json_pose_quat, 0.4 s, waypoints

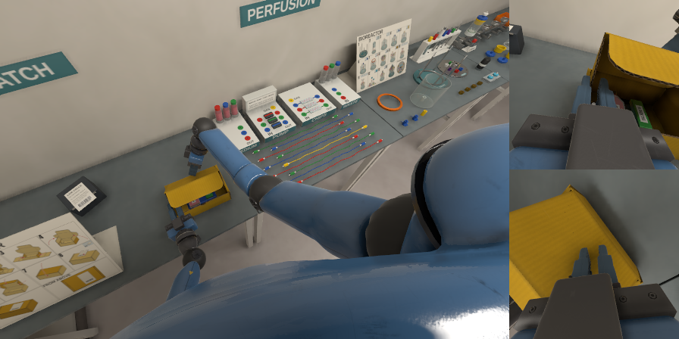R 596 63 919, -5 40 -91, 91 -35 -20, 16. L 483 167 894, 98 18 -7, 18 -98 5, 14. Base. Camera 95 -22 1668, 48 -17 -86, -33 -94 0
{"right": {"position": [0.596, 0.063, 0.919], "rotation": [0.185, -0.816, -0.540, -0.091], "gripper": 0.016}, "left": {"position": [0.483, 0.167, 0.894], "rotation": [0.042, -0.728, -0.085, -0.679], "gripper": 0.014}, "base": [0.000, 0.000, 0.000]}

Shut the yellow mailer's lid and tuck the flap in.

{"right": {"position": [0.591, 0.062, 0.914], "rotation": [0.185, -0.817, -0.538, -0.093]}, "left": {"position": [0.457, 0.163, 0.899], "rotation": [0.041, -0.738, -0.074, -0.669], "gripper": 0.016}}
